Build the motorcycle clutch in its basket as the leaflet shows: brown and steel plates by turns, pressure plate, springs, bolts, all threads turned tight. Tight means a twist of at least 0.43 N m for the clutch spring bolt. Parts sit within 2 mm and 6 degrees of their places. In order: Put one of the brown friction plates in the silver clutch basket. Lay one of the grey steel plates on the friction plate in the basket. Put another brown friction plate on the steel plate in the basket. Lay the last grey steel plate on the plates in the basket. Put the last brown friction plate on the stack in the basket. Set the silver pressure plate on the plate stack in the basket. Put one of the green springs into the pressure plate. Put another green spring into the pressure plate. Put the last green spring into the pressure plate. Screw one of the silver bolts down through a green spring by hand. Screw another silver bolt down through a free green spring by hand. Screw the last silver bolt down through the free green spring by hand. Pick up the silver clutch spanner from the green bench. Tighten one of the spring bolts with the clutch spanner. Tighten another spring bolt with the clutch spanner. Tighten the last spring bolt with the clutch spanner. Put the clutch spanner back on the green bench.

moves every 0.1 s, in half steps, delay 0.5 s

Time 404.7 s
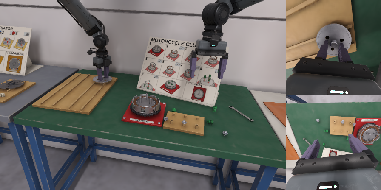C527 R562568424499599488400500504094e612477381 L448614522500600500567500574036e415494477

hold
hold
hold
hold
hold
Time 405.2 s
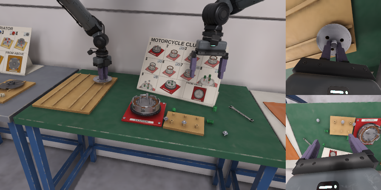C527 R562568424499599488400500504094e612477381 L448614522499600500567500574020e415494477

L500486500
L501470499
L509448489
L520430475
L536434451
L553448431
L564472417
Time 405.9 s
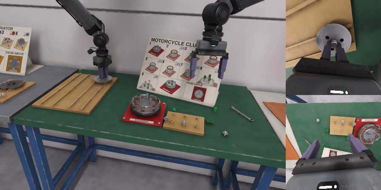C527 R562568424499599488400500504094e612477381 L448613522500600500567500574020e413493476

L567490414
L569500413
L567500411
L569500413
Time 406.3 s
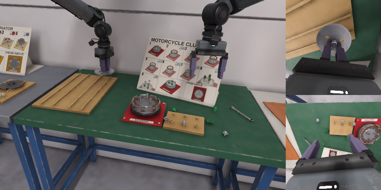C527 R562568424499599488400499504094e612477381 L454598514499600500567500574020e402492474

L569500413
L567500411
L566500413
L567500414
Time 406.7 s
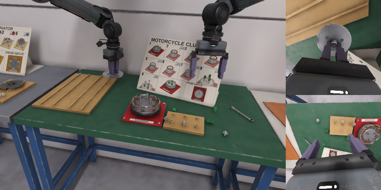C527 R562568424499599488400500504094e612477381 L469596495499600500567500574020e403497467

L569498413499502499500
L569498413
L566500413
L561500420
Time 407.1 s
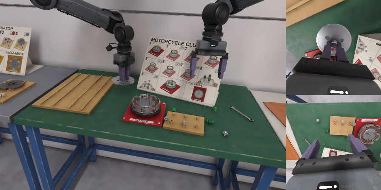C527 R562568424499599488400500504094e612477381 L484596475499600500567500574020e410502460

L551500433
L536502454
L520504475
L509502492
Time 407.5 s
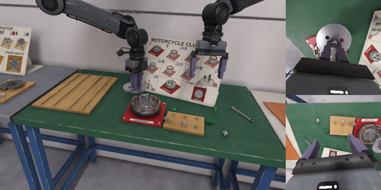C527 R562568424499599488400500504094e612477381 L499596456500600499567501574020e420506453

hold
hold
hold
hold
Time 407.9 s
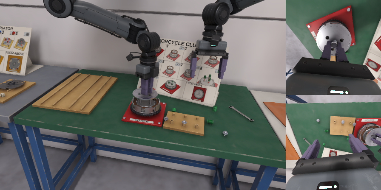C527 R562568424499599488400500504094e612477381 L509596443500600499567501574020e429508448

L500504500
L500510497
L501512499
L500514500
L500522500
L500528500
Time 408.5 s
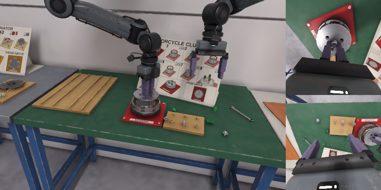C527 R562568424499599488400500504094e612477381 L509597442500600499567500574020e430508448

L500526500
L500520500
L500512500
L500504500503500500512
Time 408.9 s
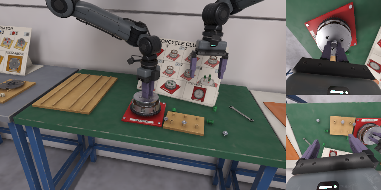C527 R562568424499599488400500504094e612477381 L509600442500600499567501574020e431508449

hold
L500502500500500500500
hold
hold
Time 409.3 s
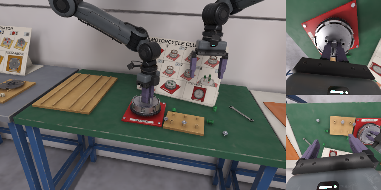C527 R562568424499599488400500504094e612477381 L509605442500600499567501574020e433508449

hold
hold
hold
R494512506496502501460e494514520 L500486500
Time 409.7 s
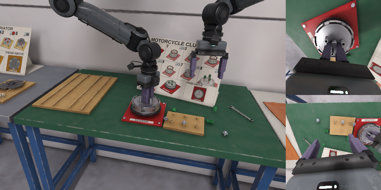C527 R562568424499599488400500504094e612477381 L509605442500600500567500574027e434507450

R486530514490504501460e486530542 L500470500
R473554527483508500460e471552573 L499448501
R463572536476510501460e455562603 L494428500
R453580546470512504460e447558625 L479418504500508500500
R452582548467512504474e438544637 L460420511500516500500
R453578546467512504500e431530635 L436440518499526501500
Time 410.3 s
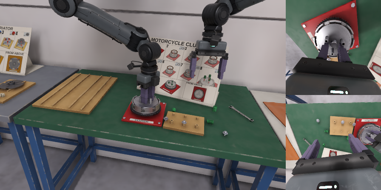C527 R562569424499599487400499505094e612478382 L510604442500600500567500574032e433508449

R457574542470512504500e423518627 L418462522500534503500
R466566537477510503500e420512607 L412478522501536501500e435498468
R473558529483508503500e419508586 L416492521500534500500e431492473
R479554521484506504500e409506576 L418500516499532501500e429488482
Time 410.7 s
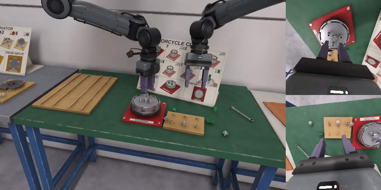C527 R554584431496595470401499512054e603490403 L508589442501600500569500572032e427509445

R486546520489504503500e408504560 L411502521500536500500e419478506
R490538515494504500500e416504540 L394502526501544501500
R494524506e445506521 L384500530501548501500
R501510501e477504508 L381500530500548500500
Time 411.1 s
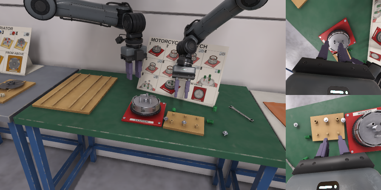C527 R544600441490586451402500520032e586495431 L492579447501600500584499555032e414510437

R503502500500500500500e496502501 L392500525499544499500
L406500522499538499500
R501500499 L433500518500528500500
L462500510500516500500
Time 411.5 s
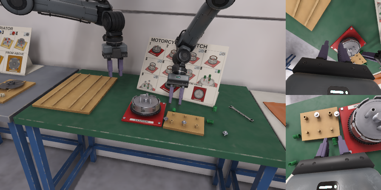C527 R540611445486581443403500524032e566496444 L471579451500600500596500528032e395504439

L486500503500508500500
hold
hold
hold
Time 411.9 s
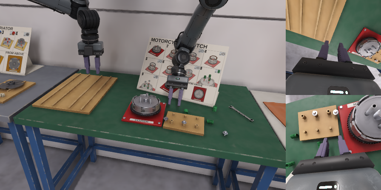C527 R540612445485581443403500524032e563496445 L447579457500600500600500495032e373488449

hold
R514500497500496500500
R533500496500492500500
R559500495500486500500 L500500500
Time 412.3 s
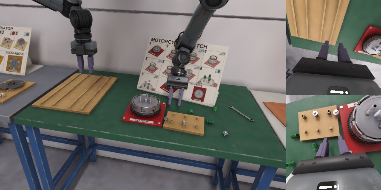C527 R540612445485581443403500524032e563496445 L442579459500600500599500487032e369484450

R575500494500482500500
R571500492500484500500
R555500493499486499500
R531500497
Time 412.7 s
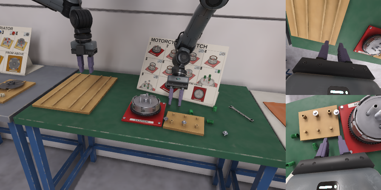C527 R541612445486581443403500523032e564496445 L442579459500600500599500487032e369484450

hold
hold
R501500499
hold
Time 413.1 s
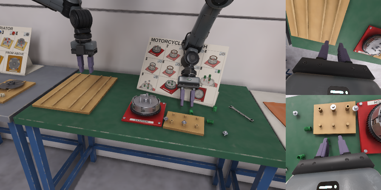C527 R556612444493581442401500512032e568495445 L442579459500600500599500487032e369484450

R500500500
R500502500500500500492
R500512500
R499520499
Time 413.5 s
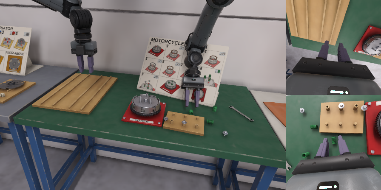C527 R560612443495581441400500509032e568495445 L442579459500600500599500487032e369484450

R492526494503502500500e448508507
R496524496e467506501
R506516500e467504501
R503508509500500500500e475504500
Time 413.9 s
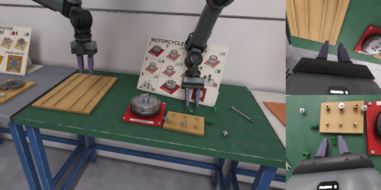C527 R560612443495581441400500509032e568495445 L442579459500600500599500487032e369484450

R501504504e489502500
R503504500e499502499
hold
hold
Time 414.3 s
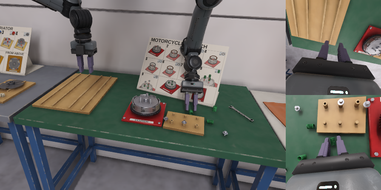C527 R559617442495581442400500510024e557496447 L442579459500600500599500487032e369484450

R500500500499500501476
hold
R500500500500500500500
hold
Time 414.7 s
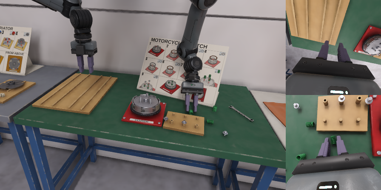C527 R560618443495581442400500510024e554497446 L442579459500600500599500487032e369484450

hold
hold
hold
hold
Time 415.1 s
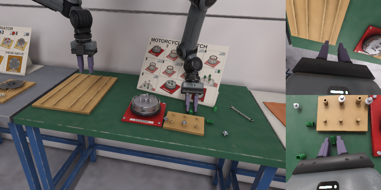C527 R560618443494581441400500510024e553497446 L442579459500600500599500487032e369484450

R501488496e542486512
R501472496e590472521
R504450504500500500500e619460512
R500434506e617454505
R499426504e600452502
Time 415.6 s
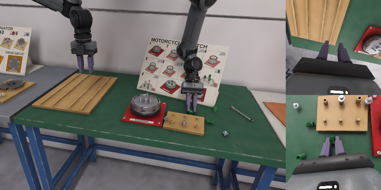C527 R560618443494581442400500510016e553497446 L442579459500600500599500487032e369484450

R496426501501500501500e581456499
R489448497510494501500
R477474494523486500500
R458494491542476500500
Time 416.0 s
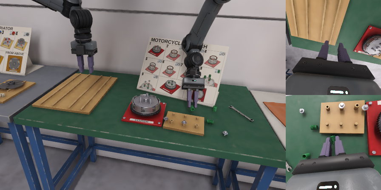C527 R560611443495581442400500509016e570492449 L442579459500600500599500487032e369484450

R439504495562466503500
R436504495565464506500
R442502495558470510500e537504441
R448502498549474513500e534510430
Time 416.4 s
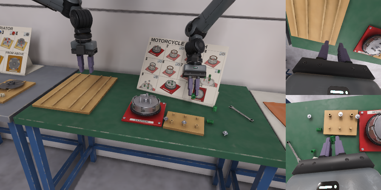C527 R559597443497585447400500506016e590482448 L442579459500600500599500487032e369484450

R452500497547474513500e524508442
R451500495545474514500e516506456
R451500495544474519500e507514453
R453498495544474519500e499524448
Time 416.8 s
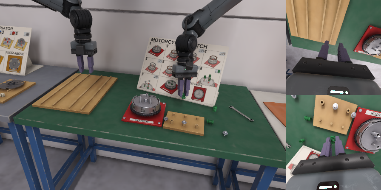C527 R548598443503598482401500484016e600479439 L442579459500600500599500487032e369484450

R443496494549470524500e486536438
R424494491561462536500e471548428
R421490488563462539500e462548436
R435488488552468536500e462540450
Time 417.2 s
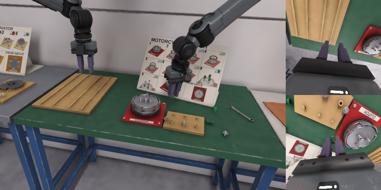C527 R535597442491598520407499463016e606481427 L442579459500600500599500487032e369484450

R455492491535476527500e472528471
R476496493518486513500e483514489
R490498496507494504500
hold
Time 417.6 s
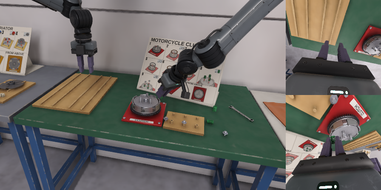C527 R521596440462579549419498441016e603488414 L442579459500600500599500487032e369484450

hold
hold
hold
hold
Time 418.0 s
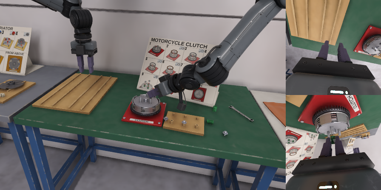C527 R513594439444559558428500430016e597494408 L442579459500600500599500487032e369484450

R500506500
R500510500
R500512500
R501512501
R501510501
hold
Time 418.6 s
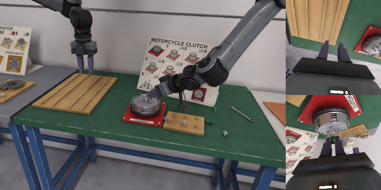C527 R513594439443559558429500430016e597494407 L442579459500600500599500487032e369484450

hold
R500500500
hold
hold
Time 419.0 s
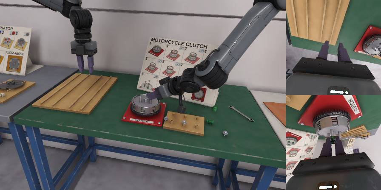C527 R513597439443559558429500430016e595495407 L442579459500600500599500487032e369484450

R500510500
R500520500
R499524499
R499522499500500500512
R500512500
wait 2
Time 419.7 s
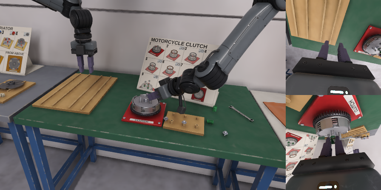C527 R513598439443559558429500430016e594496407 L442579459500600500599500487032e369484450

hold
hold
R500488500
R501474501500500500504
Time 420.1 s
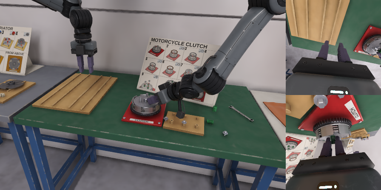C527 R513602439443559558429500430016e591498406 L442579459500600500599500487032e369484450

R506464500499500499500
R511466497493498493500e538472519
R533490490482490481500
R560518483469482466500
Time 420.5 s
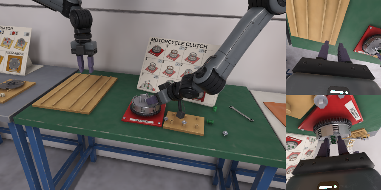C527 R513602439443559558429500430028e591498406 L442579459500600500599500487032e369484450

R588536475457476450500
R608540470450470437500e538444564
R616538470451470430500e514462568
R615534471457470430500e487488564
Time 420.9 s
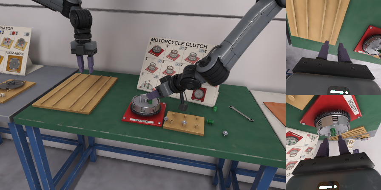C527 R515596438445564554430500429032e597494408 L442579459500600500599500487032e369484450

R615532471460470428500e461514558
R623528477464470421500e435540550
R616524481469472423500e415558536
R602520484475474429500e402566520
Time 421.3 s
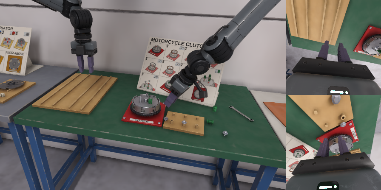C527 R535603433470593520445500417032e608482418 L442579459500600501599500487032e369484450

R576512486482480445500
R542506492492490466500
R521504496496496482500
hold
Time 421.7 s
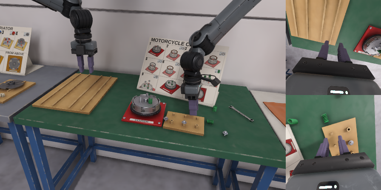C527 R561610427524597492466501406032e601484430 L442579459500600500599500487032e369484450

hold
hold
R500502500500500500492
R500510500
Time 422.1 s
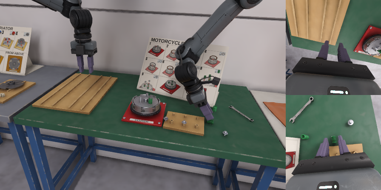C527 R575612425556582487477500403032e585494433 L442579459500600500599500487032e369484450

R500520500
R500526500
R501524499
R501516499
R500510500
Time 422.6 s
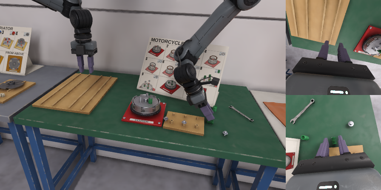C527 R576612425557581487478500402032e583496433 L442579459500600500599500487032e369484450

hold
hold
R500500500500502500476
hold
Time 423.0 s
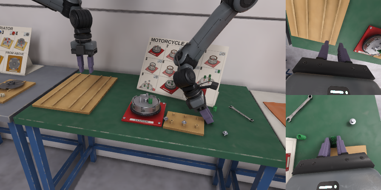C527 R576617425557581487478500402024e580497432 L442579459500600500599500487032e369484450

hold
hold
hold
hold
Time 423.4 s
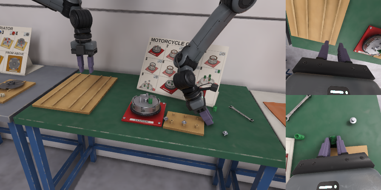C527 R576619424557581487478500402024e579498432 L442579459500600500599500487032e369484450

hold
hold
R499486501
R496470501500498503500
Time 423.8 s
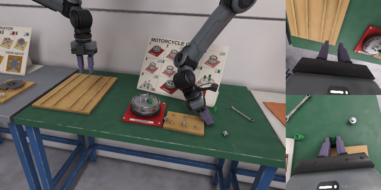C527 R576619424557581486477500403017e579498432 L442579459500600500599500487032e369484450

R482450510503492514500
R459434521505488528500e576446520
R429432536507478550500e589420530
R398438544507470569500e590406532
R377456546502466582500e581422499
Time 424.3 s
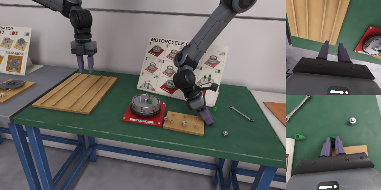C527 R575617424557581486477500403016e580497432 L442579459500600500599500487032e369484450

R367476550496462588500e558456471
R365488554494462590500
R368492551488462590500
R375490547482462585500
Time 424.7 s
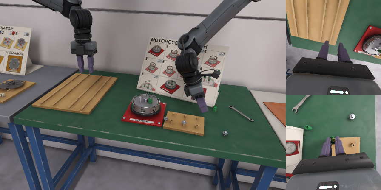C527 R566604429539592495487500401016e595486436 L442579459500600500599500487032e369484450

R385488540478466578500e430546535
R408488532478472563500e421554525
R435490519483480545500
R465492512488490525500
